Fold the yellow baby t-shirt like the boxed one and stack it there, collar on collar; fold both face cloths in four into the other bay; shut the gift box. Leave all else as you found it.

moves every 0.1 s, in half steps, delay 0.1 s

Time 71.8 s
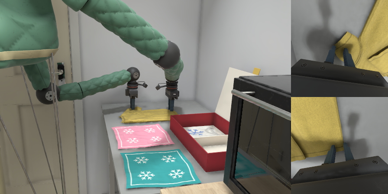C515 R542625634500600500480500598026e519526516 L482625638500600500520500402026e375583571

hold
L499502499
hold
R499500499500500500497 L497502500500500500497
hold
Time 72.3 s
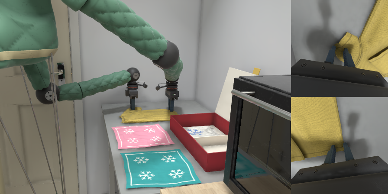C515 R542625634500600500480500598026e519526517 L482625638500600500520500402026e375583571

R499500499500500500497
L497502497500500500497
R497500497500500500497
L499502499500500500497
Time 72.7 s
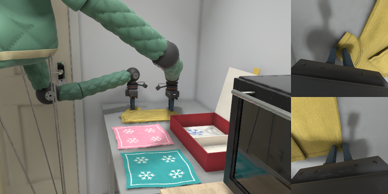C515 R542625634500600500480500598017e519526517 L482625638500600500520500402020e374583571

R499500499500500500497
L497502497500500500497
R499500499500500500497
L497502500500500500497
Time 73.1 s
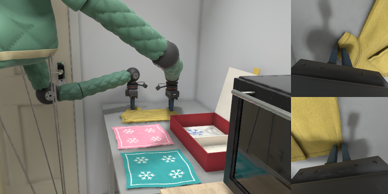C515 R542625634500600499480501598012e519526517 L482625638500600500520500402014e374583571

R497500497500500500497
L496502499499500501497
R499500499501500501497
L499502499500500500497
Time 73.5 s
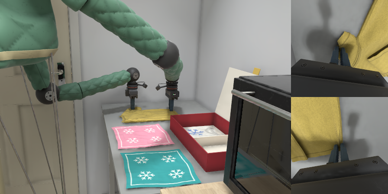C515 R542625634500600499480501598003e519526517 L482625638500600500520500402008e375583571

hold
R497502497
hold
hold
L497502497500500500496
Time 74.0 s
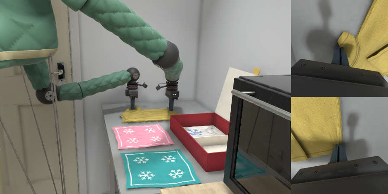C515 R542625634500600500480500598003e519526516 L482625638500600500520500402003e375583571

hold
hold
L497502500500500500508
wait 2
L497502497499500501508
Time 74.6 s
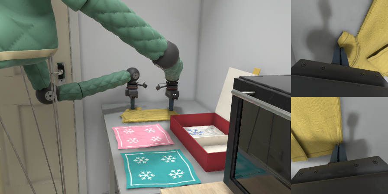C515 R542625634500600500480500598003e519526516 L482625638501600500520500402003e374583571

hold
hold
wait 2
R497500497500500500497 L497502497500500500504
hold
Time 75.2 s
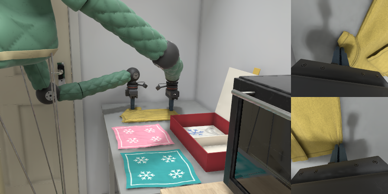C515 R542625634500600500480500598003e519526516 L482625638500600500520500402003e375583571

hold
R499502499500500500504
hold
hold
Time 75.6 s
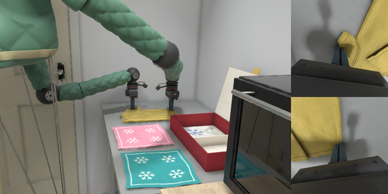C515 R542625634500600500480500598002e519526517 L482625638500600500520500402003e375583571

L497502500
hold
hold
R497496497503500500500 L497490497503500500500
R497490497506500500500 L497476497504500501500
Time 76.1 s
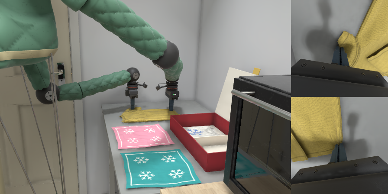C515 R542625634500600500480500598002e519526516 L482625638500600500520500402003e374583571

R497486497506500500500 L499468496507500502500
R499482496507500502500 L500464492507500502500
R497482494508500503500 L500464486507500502500
R500484492508500503500 L502460482507500502500
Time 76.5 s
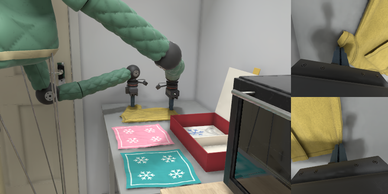C515 R542623633499600505480495598002e522526511 L482619637499600505520505402002e374583571

R500484492510500502500 L503460475510500502500
R499484490510500502500e507498487 L503462469510500502500
R500486486510500502500 L505464462511500503500
R502486487511500503500 L508466459511500503500
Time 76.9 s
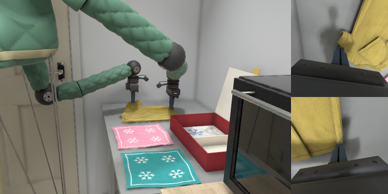C515 R542620631498599512480488597002e525526504 L483611631498599512520512403002e374584568

R502488482511500503500 L509470452510500502500
R502488482511500503500 L510474446510500502500
R502490482511500503500 L510480441511500503500
R500492480513500502500 L510486438511500503500
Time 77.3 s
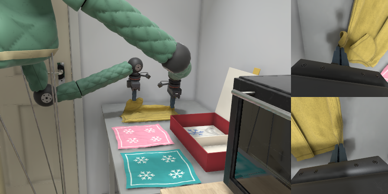C515 R543618628496598519480480596002e528527496 L485605621496598520520520404002e374585563

R502496479513500502500 L510494438511500503500
R500498480511500503500 L510500441511500503500
R502498482511500503500 L511508442510500502500
R502500482513500502500 L510514444511500500500
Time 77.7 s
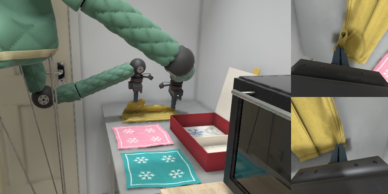C515 R544618623494595529481470593002e530529487 L489605606494596529519530406002e374585557

R502504482511500500500 L507520449511500500500
R500506486510500502500 L505524456510500502500
R500506489510500502500 L505528462510500502500
R500508489510500502500 L505530468510500502500
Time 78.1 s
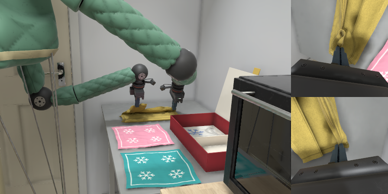C515 R545619620493593536481464591002e530532480 L490610597493593536519536409002e373586552

R497508491510500502500 L503530475510500502500
R497508494510500502500 L502530479508500503504
R499508496508500503500 L500528486507500502500
R497506497507500502500 L500524492506500500500
